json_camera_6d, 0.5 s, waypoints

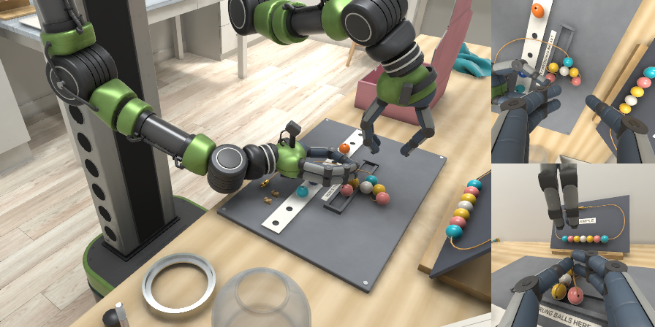R 199 8 763, 96 16 -23, -29 56 -78, 0, tips 0 -8 145, 12 7 146, -12 7 147. L 260 -33 716, 0 81 59, 94 20 -27, 34, tips 0 26 145, 12 -25 146, -12 -25 146. Base. Camera 523, 0 -81 -59
{"right": {"position": [0.199, 0.008, 0.763], "rotation": [-0.004, -0.811, -0.585, -0.286, 0.561, -0.777], "gripper": 0.000, "thumb": [0.000, -0.008, 0.145], "index": [0.012, 0.007, 0.146], "middle": [-0.012, 0.007, 0.147]}, "left": {"position": [0.260, -0.033, 0.716], "rotation": [0.335, -0.552, 0.763, 0.942, 0.198, -0.271], "gripper": 0.034, "thumb": [0.000, 0.026, 0.145], "index": [0.012, -0.025, 0.146], "middle": [-0.012, -0.025, 0.146]}, "base": [0.000, 0.000, 0.000]}

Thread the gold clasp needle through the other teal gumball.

{"right": {"position": [0.177, -0.075, 0.699], "rotation": [0.003, -0.811, -0.585, -0.287, 0.559, -0.778], "gripper": 0.000, "thumb": [0.000, -0.004, 0.143], "index": [0.012, 0.002, 0.144], "middle": [-0.012, 0.002, 0.145]}, "left": {"position": [0.300, -0.041, 0.711], "rotation": [0.224, -0.574, 0.788, 0.975, 0.127, -0.184], "gripper": 0.035, "thumb": [0.000, 0.027, 0.145], "index": [0.012, -0.025, 0.146], "middle": [-0.012, -0.025, 0.146]}, "base": [-0.001, 0.000, 0.000]}
